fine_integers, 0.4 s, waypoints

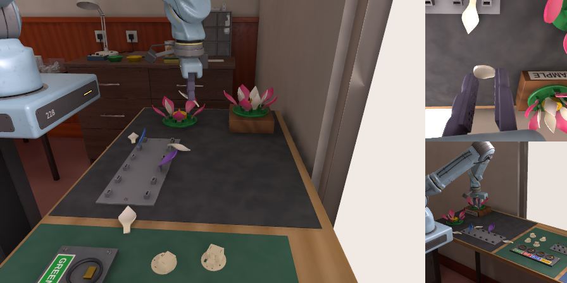R 507 34 140, -1 2 -100, -23 97 2, 21. Camera 609 -618 324, -6 90 -44, 100 7 0
50659,3378,13963,3638,-31133,-376,2092

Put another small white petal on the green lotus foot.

49365,5875,13282,9874,-28430,154,1247
